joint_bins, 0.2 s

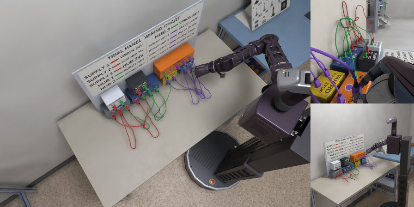R joints 54 59 -77 131 18 -47 -2, 478 -109 218, 73 -16 -67, 24 97 2, 3, tips 13 29 104, 13 51 105, 6 38 53, -8 35 47, -18 35 43. Torso joints 799. Base. Camera 221 542 1322, 25 -29 -92, -77 -63 -1

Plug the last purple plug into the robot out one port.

128 101 126 103 125 128 124 0 128 128 128 128 128 128 128 128 128 128 128 128 128 128 128 128 128 128 128
